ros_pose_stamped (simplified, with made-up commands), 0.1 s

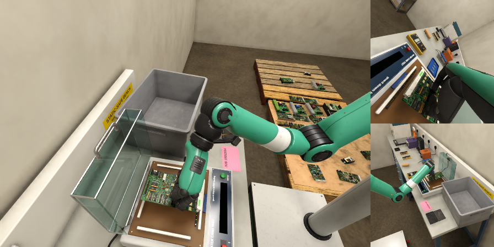R 716 254 125, 43 0 -90, 1 100 0, 5, tips 24 39 134, 27 74 136, 8 55 80. Camera 672 499 652, 9 -71 -70, -99 -16 4
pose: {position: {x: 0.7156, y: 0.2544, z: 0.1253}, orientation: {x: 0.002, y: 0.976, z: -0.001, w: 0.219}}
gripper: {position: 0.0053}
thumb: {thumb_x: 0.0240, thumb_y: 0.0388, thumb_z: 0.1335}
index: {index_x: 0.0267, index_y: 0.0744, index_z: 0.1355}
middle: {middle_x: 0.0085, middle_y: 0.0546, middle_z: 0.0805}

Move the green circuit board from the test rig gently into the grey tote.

pose: {position: {x: 0.7158, y: 0.2544, z: 0.1329}, orientation: {x: 0.002, y: 0.976, z: -0.001, w: 0.218}}
gripper: {position: 0.0000}
thumb: {thumb_x: 0.0250, thumb_y: 0.0508, thumb_z: 0.1275}
index: {index_x: 0.0287, index_y: 0.0624, index_z: 0.1295}
middle: {middle_x: 0.0085, middle_y: 0.0556, middle_z: 0.0787}
